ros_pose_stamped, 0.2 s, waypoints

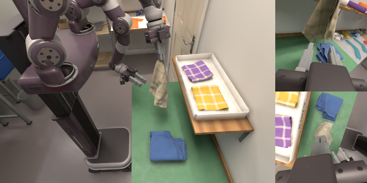R 460 -54 1254, 17 -34 -93, -90 -44 0, 2. L 363 15 1034, 74 -65 -16, -63 -76 17, 36. Base. Camera 371 -630 1653, -4 68 -73, 100 -2 -7
right_pose: {position: {x: 0.4595, y: -0.0536, z: 1.2540}, orientation: {x: 0.831, y: -0.522, z: 0.164, w: 0.100}}
right_gripper: {position: 0.0021}
left_pose: {position: {x: 0.3632, y: 0.0154, z: 1.0343}, orientation: {x: 0.735, y: -0.205, z: 0.582, w: 0.281}}
left_gripper: {position: 0.0358}
base: {forward: 0.0000, left: 0.0000, turn_left: 0.000}

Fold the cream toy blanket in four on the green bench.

right_pose: {position: {x: 0.4603, y: -0.0586, z: 1.2540}, orientation: {x: 0.816, y: -0.545, z: 0.160, w: 0.105}}
right_gripper: {position: 0.0005}
left_pose: {position: {x: 0.3699, y: -0.0171, z: 1.0259}, orientation: {x: 0.719, y: -0.189, z: 0.590, w: 0.317}}
base: {forward: 0.0000, left: 0.0001, turn_left: 0.000}
